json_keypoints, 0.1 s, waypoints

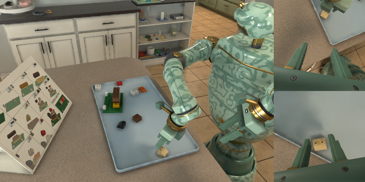R 554 39 65, 17 -32 -93, -88 -48 1, 37. L 427 196 186, 40 -40 -82, -71 -71 0, 50. Base. Camera 923 513 707, -40 -72 -57, -88 48 0
{"right": {"points": [534.3, 77.7, 176.5, 579.2, 52.9, 64.3, 529.0, 25.6, 64.8]}, "left": {"points": [378.9, 244.4, 285.1, 402.2, 171.1, 186.6, 451.8, 220.6, 186.4]}, "base": [0.0, 0.0, 0.000]}

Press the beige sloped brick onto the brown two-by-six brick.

{"right": {"points": [533.9, 87.6, 169.1, 578.7, 62.5, 56.9, 527.9, 36.3, 57.1]}, "left": {"points": [378.9, 244.3, 285.6, 402.2, 170.5, 187.5, 451.8, 220.0, 187.1]}, "base": [-0.1, 0.0, 0.000]}
